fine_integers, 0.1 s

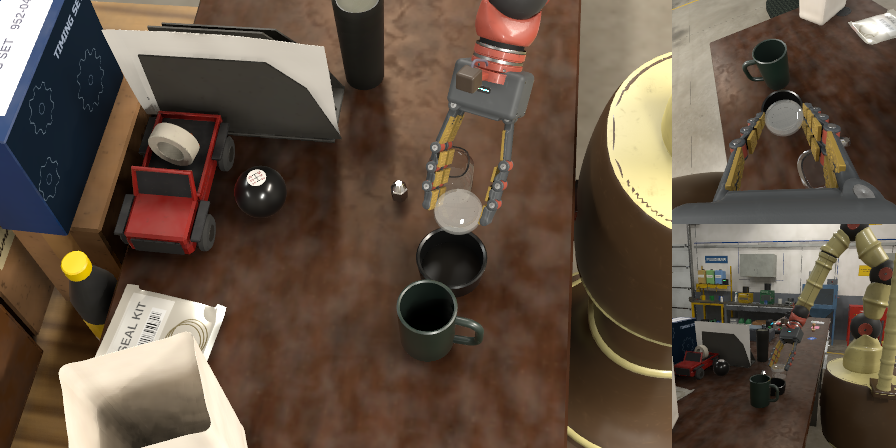R 369 155 92, 16 68 -71, 94 -34 -11, 61. Camera 342 805 1149, 15 -49 -86, -98 -15 -9
36874,15543,9231,-20835,-13956,-7559,6095

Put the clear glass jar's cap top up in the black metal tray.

36616,18372,8374,-20825,-13942,-7614,5203
